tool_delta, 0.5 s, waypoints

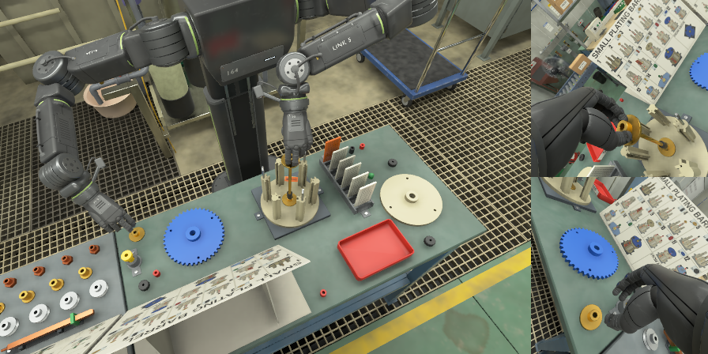R -422 739 374, 1 100 0, 81 0 -59, 29, tips 12 19 104, 20 60 106, 5 60 105, -8 33 55, -18 33 50. L 28 594 467, 0 100 0, -6 0 100, 12, tips 13 -27 104, 19 -52 105, 5 -52 106, -9 -34 48, -18 -34 43. Base. Camera 824, -5 82 57, 100 6 0

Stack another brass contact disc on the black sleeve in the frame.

R499500500500500500501t500500501r500501499l500500500 L500500528500500500488t501488497i499505498m499506498r500501501l500500500 B500500500
